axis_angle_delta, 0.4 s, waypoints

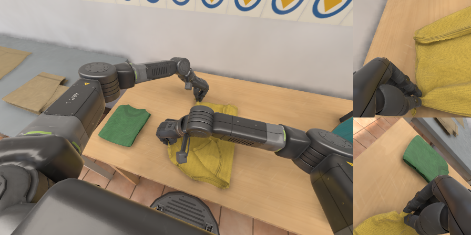R 312 141 64, 8 0 -100, 4 100 0, 0, tips 13 41 124, 21 52 126, 1 50 126, -13 47 122, -27 49 109. L 606 82 39, -1 0 -100, -47 88 1, 0, tips 15 -40 126, 22 -51 126, 3 -48 125, -13 -47 122, -28 -49 109. Base. Head 18 51. Camera 88 26 567, 56 20 -80, 32 -95 -1

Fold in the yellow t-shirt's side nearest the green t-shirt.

right position: 0.0 -4.5 2.8; rotation: -0.01 -1.00 0.00 8.2; thumb: 0.6 3.2 -1.6; index: -0.1 -2.0 -0.9; middle: 0.3 -1.1 -0.6; ring: 0.0 0.0 0.0; little: 0.0 0.1 0.0
left position: 0.0 -1.8 1.5; rotation: 0.09 0.87 -0.49 2.6; thumb: 0.4 -3.5 -1.7; index: -0.4 2.0 -0.9; middle: 0.2 0.8 -0.4; ring: 0.0 -0.1 0.0; little: 0.0 -0.1 0.0
base: -0.1 0.0 0.0
